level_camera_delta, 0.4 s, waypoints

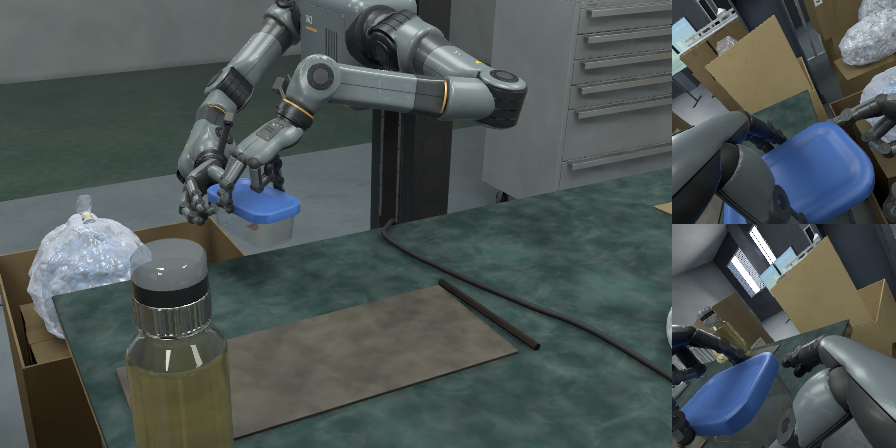R -192 538 1312, 64 29 -71, -74 0 -67, 96, tips 17 -12 122, 29 105 124, 6 106 125, -13 40 67. L -138 492 1252, -10 99 9, 74 1 67, 94, tips 17 8 123, 29 -103 124, 6 -102 124, -14 -43 57. Camera 623, 0 40 92, 100 0 0

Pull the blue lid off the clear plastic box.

R519501478500501500487t500509502i500495501m500494500r500500499 L500499500500500500485t500481503i499509502m500512500r500500500
